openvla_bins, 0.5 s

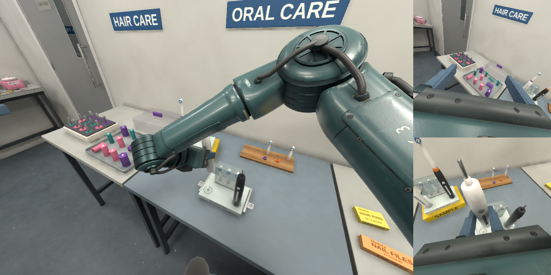R 2 52 468, 56 10 82, 80 18 -57, 27. L -483 -47 296, -16 -39 91, 98 -13 12, 110. Base. Head -3 34. Camera 520, 0 -82 -57

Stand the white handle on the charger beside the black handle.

128 184 167 151 134 157 0 128 128 128 128 128 128 255 128 128 128 128 128
